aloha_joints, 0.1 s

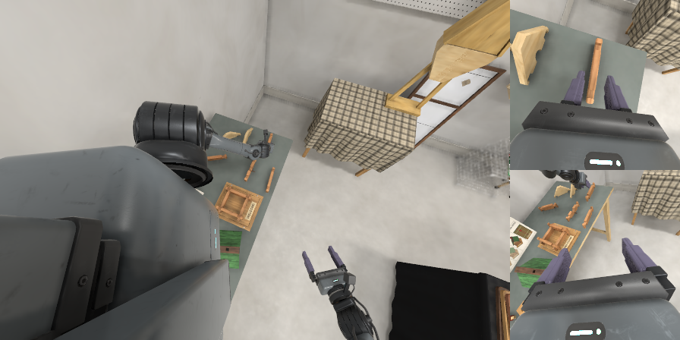R joints 37 42 -65 97 -49 9 -148, 395 -29 334, -8 81 -58, 100 6 -5, 94. L joints -15 34 -15 69 19 -43 -100, 308 593 93, 25 60 -76, 92 -39 0, 38. Torso joints 756. Base. Camera 166 56 1043, 4 36 -93, 99 -11 0
[-0.267, 0.594, -0.263, 1.197, 0.324, -0.747, -1.747, 0.41, 0.646, 0.729, -1.135, 1.694, -0.854, 0.156, -2.579, 1.00, 0.756, 0.000, 0.000, 0.000]

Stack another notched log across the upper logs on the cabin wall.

[-0.179, 0.571, -0.282, 1.028, 0.285, -0.651, -1.736, 0.41, 0.647, 0.728, -1.135, 1.694, -0.854, 0.156, -2.579, 1.00, 0.756, 0.000, 0.000, 0.000]
